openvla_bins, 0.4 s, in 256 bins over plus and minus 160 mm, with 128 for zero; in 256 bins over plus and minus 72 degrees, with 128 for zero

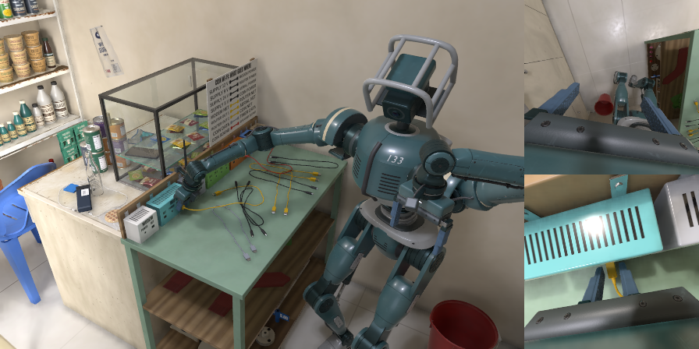R -318 122 1630, -38 65 66, 49 -46 74, 27. L 359 141 964, -2 85 53, -58 -44 69, 110. Base. Camera 1800, 2 -85 -53

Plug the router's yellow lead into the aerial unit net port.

156 113 101 128 128 128 62 128 128 128 128 128 128 255 128 128 128
